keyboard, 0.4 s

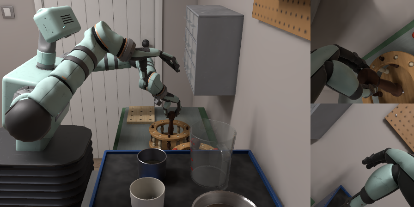R 16 266 834, 43 90 8, 89 -43 17, 81, tips 13 -10 103, 18 89 104, 3 90 105. L 70 533 1142, -1 98 19, -91 7 -41, 25, tips 13 -19 104, 20 -56 106, 5 -56 105. Base. Camera 710, 0 39 92, 100 0 0

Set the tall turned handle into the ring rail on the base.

L> a4 f4 w15 k8 q7 l1 x15
